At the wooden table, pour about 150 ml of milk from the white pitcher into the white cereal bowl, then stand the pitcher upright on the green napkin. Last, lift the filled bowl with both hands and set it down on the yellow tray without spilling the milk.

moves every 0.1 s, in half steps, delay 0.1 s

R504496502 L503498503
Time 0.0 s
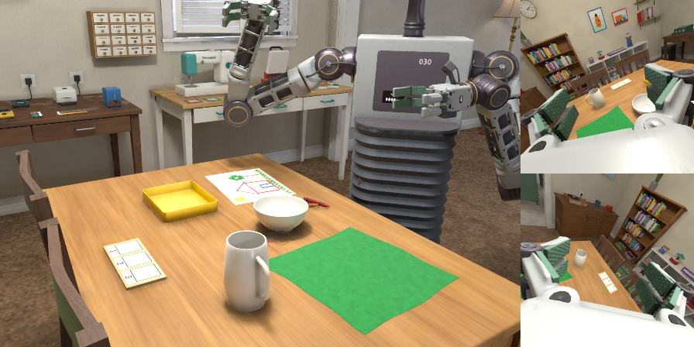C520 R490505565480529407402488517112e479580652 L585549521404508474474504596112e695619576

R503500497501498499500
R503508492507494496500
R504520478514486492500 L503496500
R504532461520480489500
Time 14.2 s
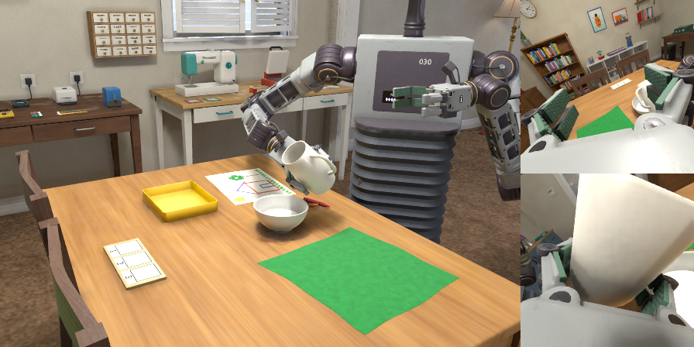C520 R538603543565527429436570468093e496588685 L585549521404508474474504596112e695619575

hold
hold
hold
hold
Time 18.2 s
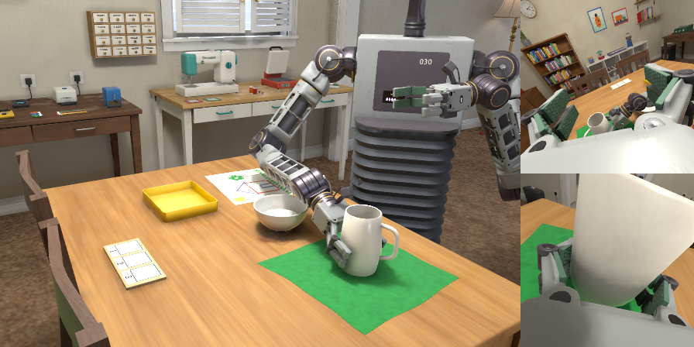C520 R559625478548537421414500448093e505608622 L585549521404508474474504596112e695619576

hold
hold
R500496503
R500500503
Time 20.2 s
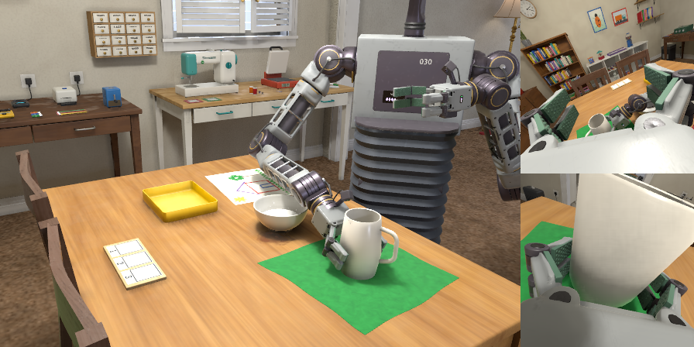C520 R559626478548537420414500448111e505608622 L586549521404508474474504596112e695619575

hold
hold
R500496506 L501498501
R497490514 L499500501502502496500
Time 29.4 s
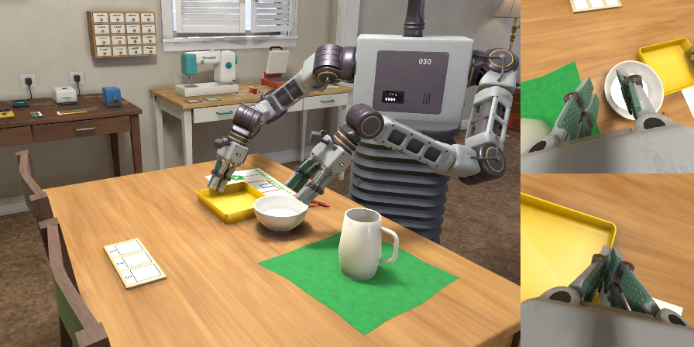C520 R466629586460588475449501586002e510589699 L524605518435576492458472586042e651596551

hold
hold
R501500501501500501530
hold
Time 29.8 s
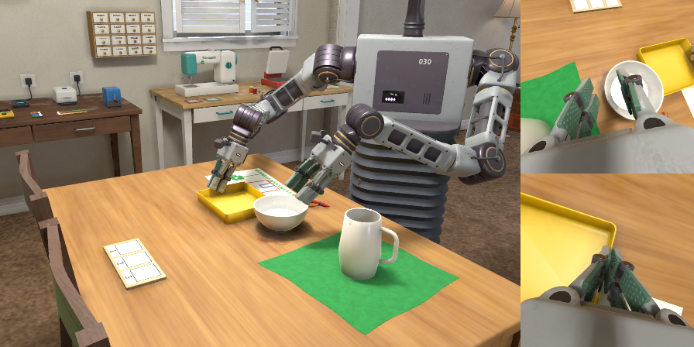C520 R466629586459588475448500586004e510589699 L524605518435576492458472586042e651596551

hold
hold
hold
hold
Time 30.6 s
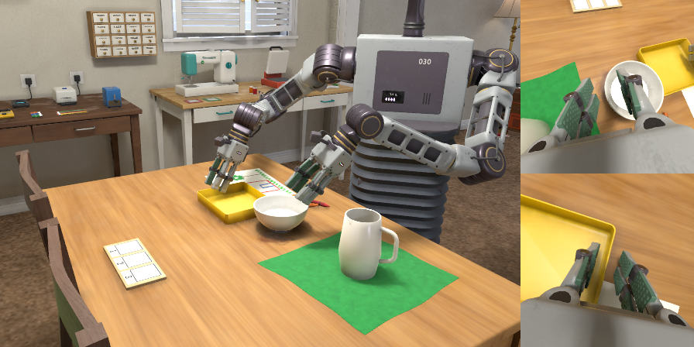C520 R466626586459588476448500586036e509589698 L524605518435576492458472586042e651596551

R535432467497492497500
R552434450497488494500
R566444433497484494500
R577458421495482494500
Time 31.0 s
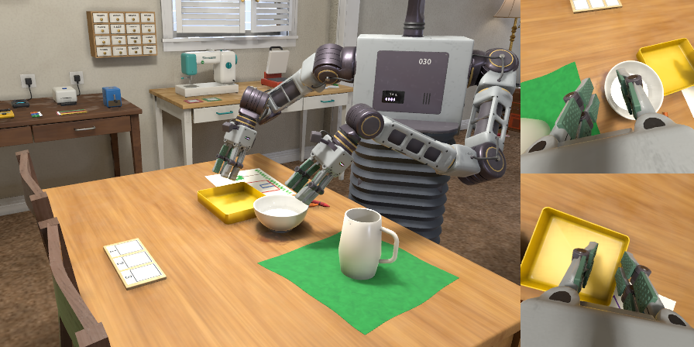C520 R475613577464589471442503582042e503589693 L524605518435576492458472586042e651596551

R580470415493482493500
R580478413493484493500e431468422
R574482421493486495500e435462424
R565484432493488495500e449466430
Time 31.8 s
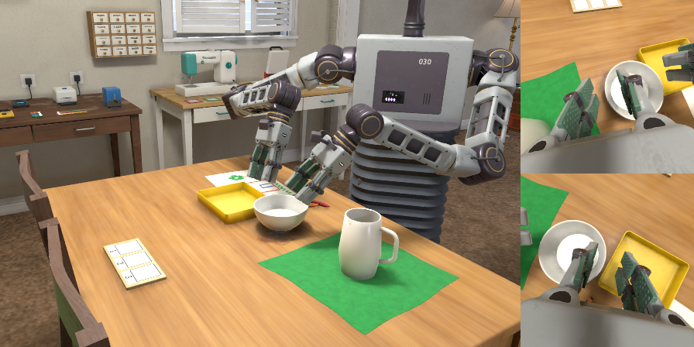C520 R502605549475589461429511569042e480577663 L524605518435576492458472586042e651596551

hold
hold
R503498500
hold
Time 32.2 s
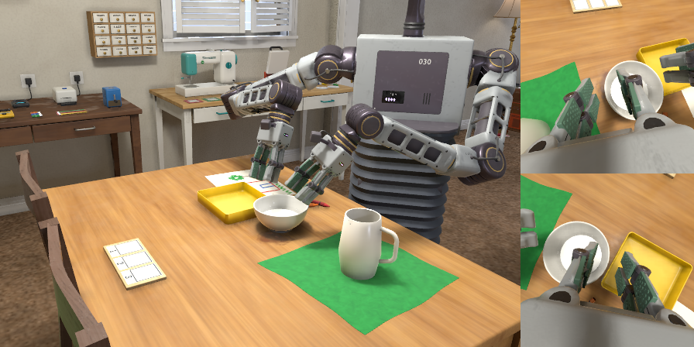C520 R503605548476589460429511569042e479577662 L524605518435576492458472586042e651596551

hold
R501504501 L501504501
R500514500 L499512501
R499524499 L496526504
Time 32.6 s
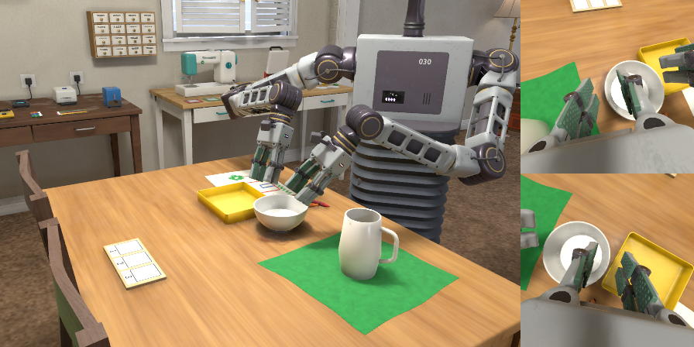C520 R503606548476589460429512569042e479577662 L524606518435576492458472586042e651597551

R499534496 L493534504
R499540496 L494540503
R500540497 L496542501
R500534500 L499536501
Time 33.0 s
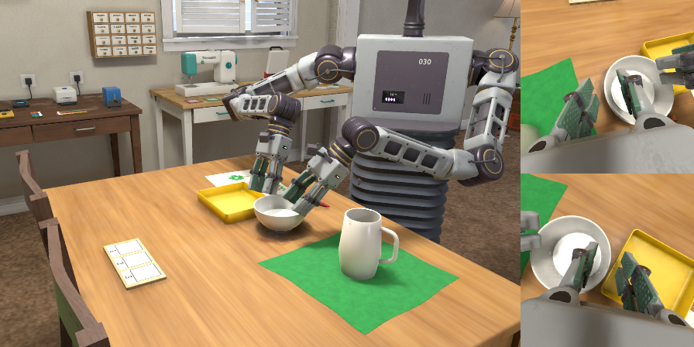C520 R502615547476589460429512569042e480578663 L522614518435576493458472586042e651598553

R501526501 L499526501
R501516501 L500518503
R501508501 L500510503
R501502501 L501502501
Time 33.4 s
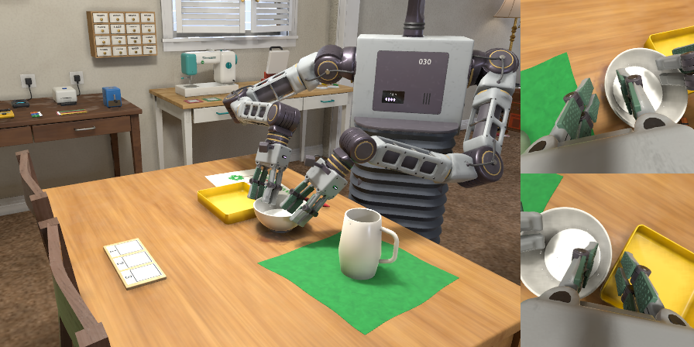C520 R502621546476589460429512569042e481580664 L521620518435576493458472586042e651600554

hold
hold
R501496501500500500460 L503496500500500500460
R501496501500500500460 L503496500500500500460
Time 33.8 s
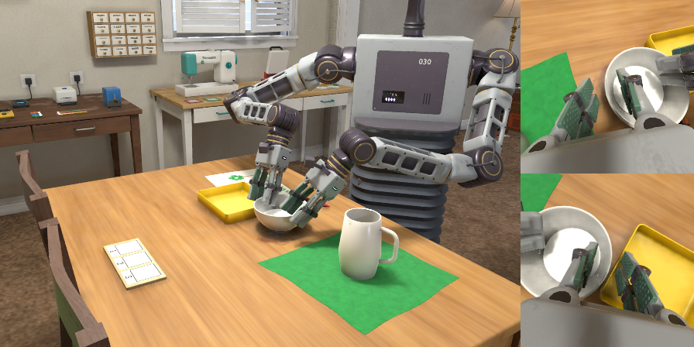C520 R502621546476589460429512569042e481580664 L521621518435576493458472586042e651600554

R501496501499500501460 L501496501500500500462
hold
R501496501500500500500 L503496503
R500496500
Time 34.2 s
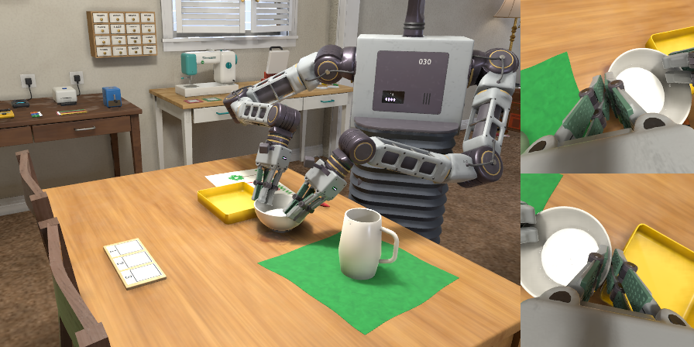C520 R502621547476588460428512569010e481580664 L521621518436576492457472586006e651600554

hold
hold
hold
hold
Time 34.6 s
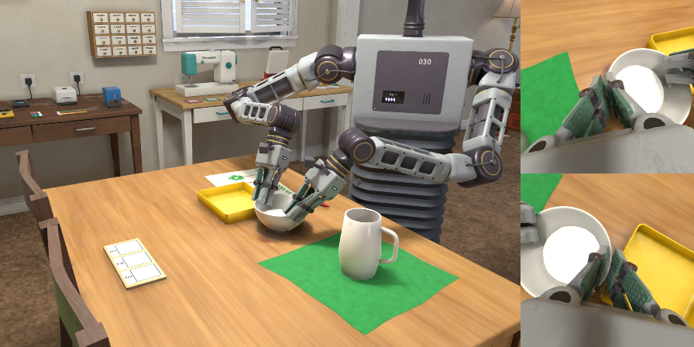C520 R502621547476588460428512569010e481580664 L521621518436576492456472586005e651600554

hold
hold
hold
hold
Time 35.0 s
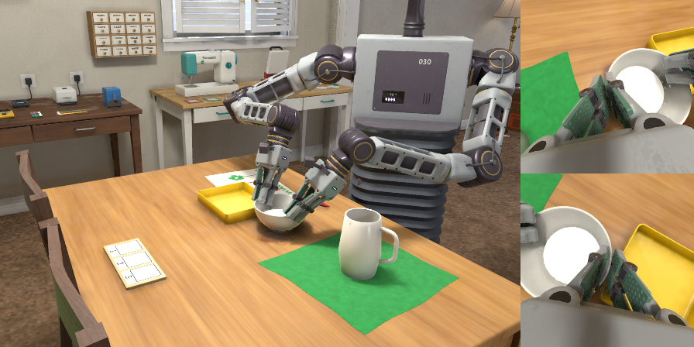C520 R502621547476588460428512569010e481580664 L521621518436576492456472585005e651600554

hold
hold
R500490500 L504492504
R500486500 L504486504e494500503
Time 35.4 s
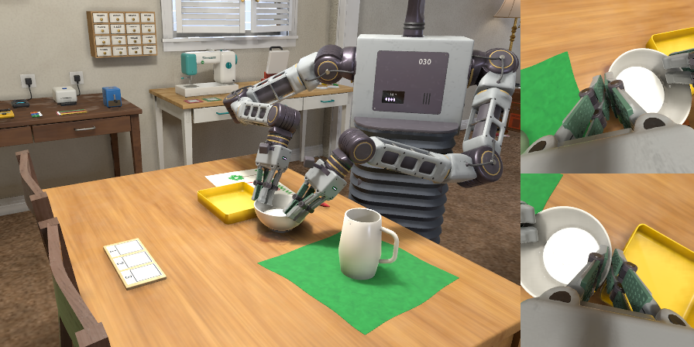C520 R502621547476588460428512569010e481580664 L521621518436576492456472585005e651600554

R499476501 L503478503
R497470503 L501470507
R495464507 L498464510
R491458511 L492460515
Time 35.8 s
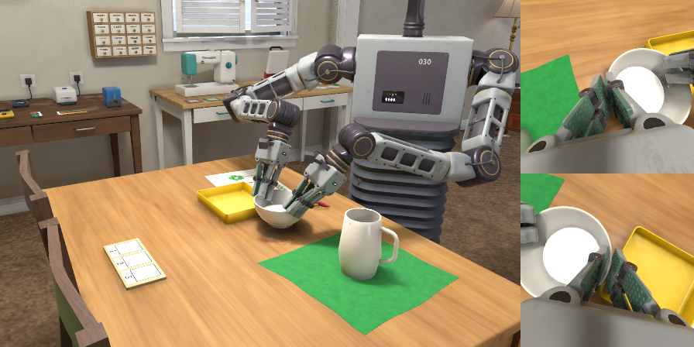C520 R501617547476589460428512569010e481579664 L521617519436576491456472585005e650600554

R482458519 L486460524
R475460526 L479460530e481476488
R469468534 L472468540e479470484
R463476542 L466476545e478466482
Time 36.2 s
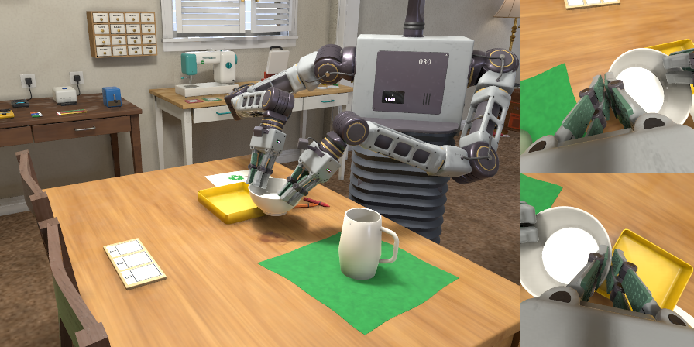C520 R497610552476589460428512568010e482578668 L516610523436576491456472585005e647596553

R457484548 L461484552e474466486
R453488552 L457488556e469464490
R453492555 L455490558e468458489
R453496555 L455494558e466456490
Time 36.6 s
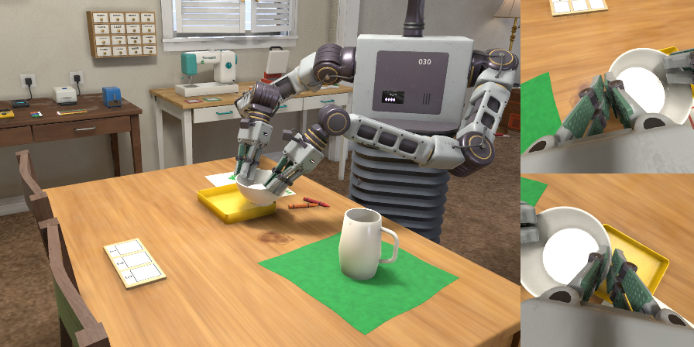C520 R487608562477588460428512568010e491584680 L506608534436576491456472585005e642589550

R457502551 L460500551e466468501
R460506545 L464506547e469476507
R467512538 L472512540e474478505
R473518530 L477518532e480486508
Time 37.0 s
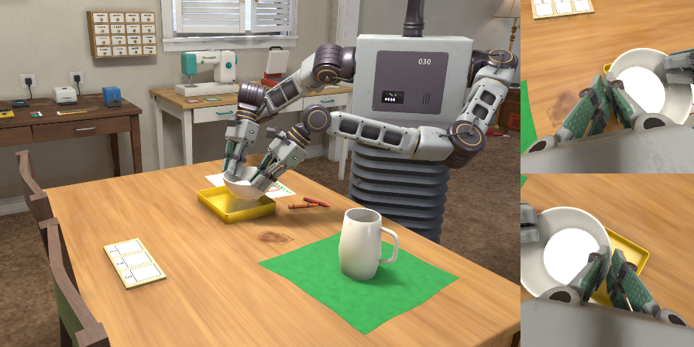C520 R478610572477588459428513568010e501588690 L497610544436576492456472585005e635582550

R482520522 L486520524
R488522517 L494522517
R493520510 L498518510
R495516507 L501516507
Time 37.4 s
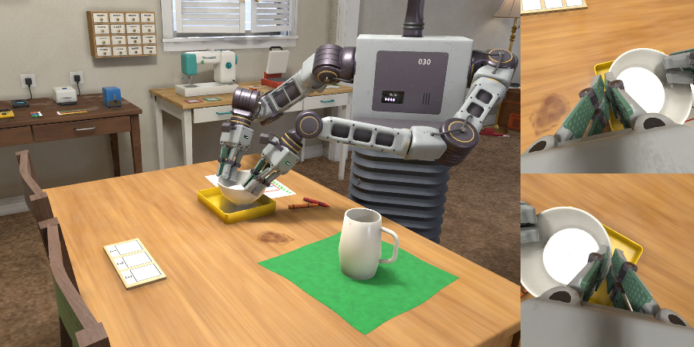C520 R474615576477588459428513568010e506590695 L493615548436576492456472585005e631581552

R498510504 L504510504
R500504503 L504504502
hold
hold
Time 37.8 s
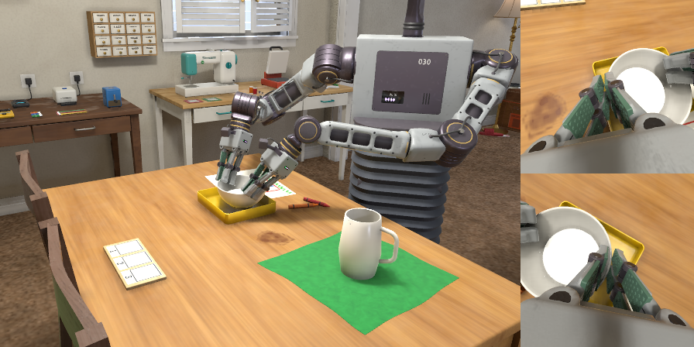C520 R474618576477588459428513569010e508590696 L493618548435576492456472585005e631582553

hold
R500496500 L506496500
R500500500 L506500500
R499504501 L504502502
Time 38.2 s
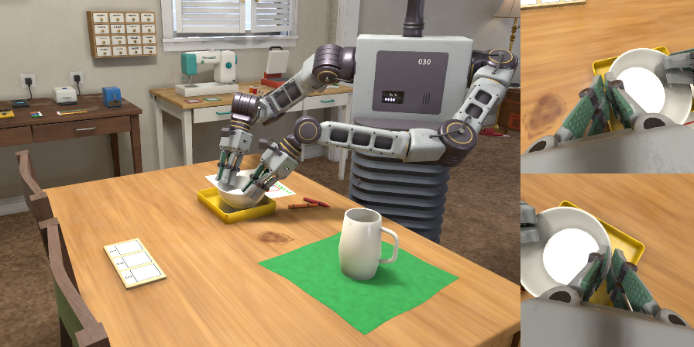C520 R474619576477588459428513569010e508590696 L493619548436576492456472585005e631582553

R500504503 L506504503
R500504503e494492500 L506504503
R501504501 L506504500
R501496501e497504494 L504496502500502500500
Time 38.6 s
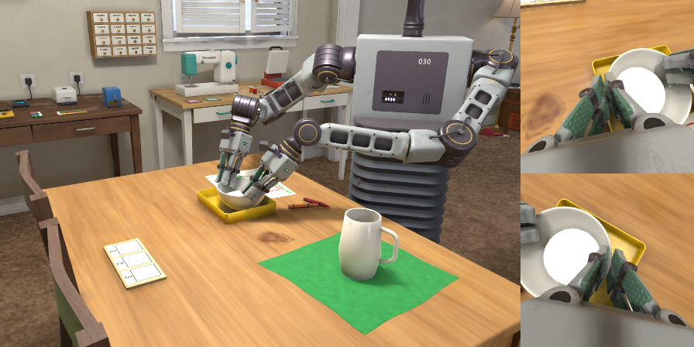C520 R474620576477588459428513569010e508590697 L493620548435576492456472585005e631583553

hold
hold
hold
hold
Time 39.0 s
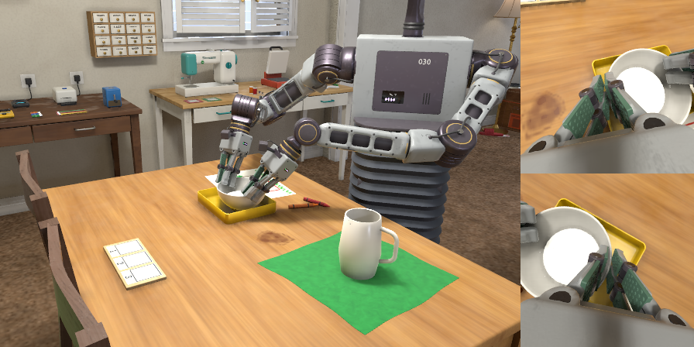C520 R474620576477588459428513569010e508590696 L493620548436576492456472585005e631583553

hold
R500496500501500501526 L506496500499504501530
hold
R501496501500500500500
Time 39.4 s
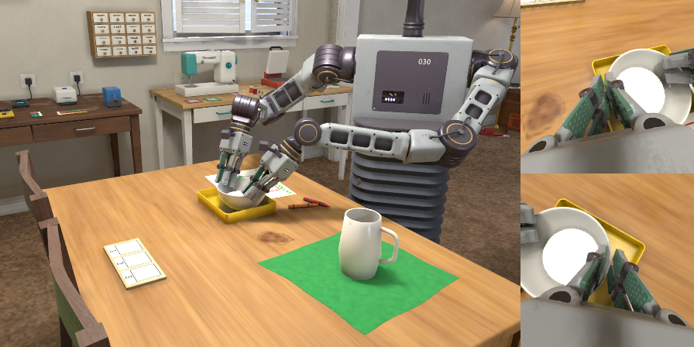C520 R474620576476588460428512569020e508590696 L493620548435576492457472586009e631583553

hold
hold
hold
R501494501 L501494501
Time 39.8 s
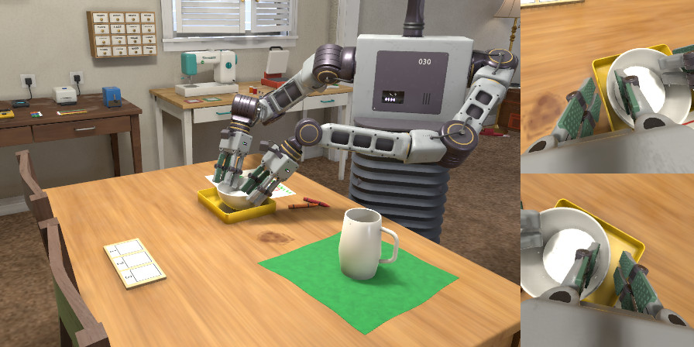C520 R474620576476588460428512569036e508590696 L493620548435576492457472586036e631583553

R501490501 L503486503
R503484500 L507476502
R504476502 L510464502
R503468503 L517452501
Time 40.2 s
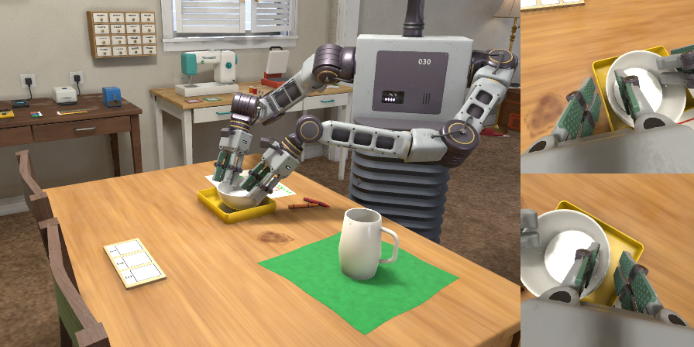C520 R474618576476588460428512569036e508590696 L494617548435576492457472586036e632582552

R501462507 L530444497
R498464510501504501500 L547444495
R494470517503508503500 L567440493499500499500
R489480524503510503496 L580444489494500497500
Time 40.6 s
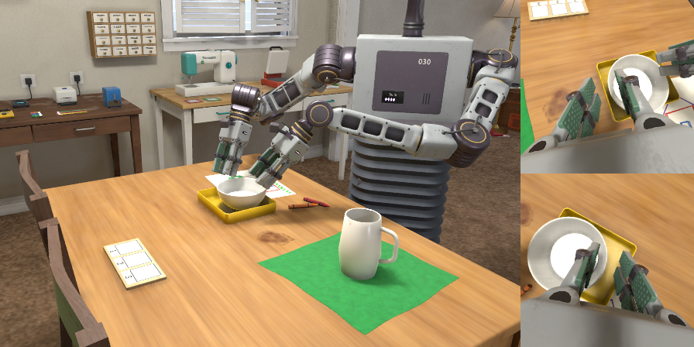C520 R473611578475588461430511570036e507590695 L502605548435576492457472586036e637581547

R486490529504514504500 L590448488490498495500
R485498528505518506500 L597452490486494491500
R486502524507520507500 L601456488481492488500
R489506521507518507500 L598462488479492486500
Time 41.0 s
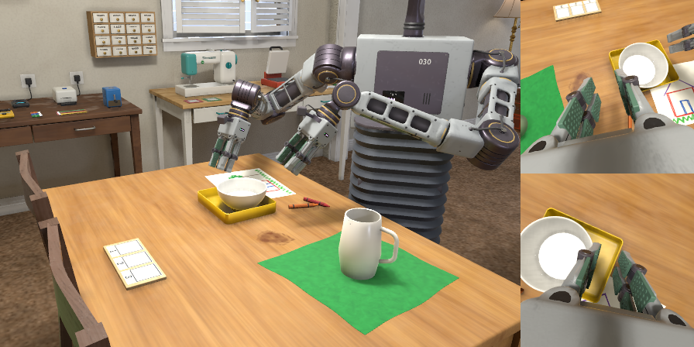C520 R470610583468589467438507578032e508590697 L521595545439577483454482587036e650579539

R494506517505516506500 L588466489481494488500
R495504513504514504500 L571472492485494489500
R498502510504510504500 L548480493489496491500
R498500507503506503500 L530488497492498494500
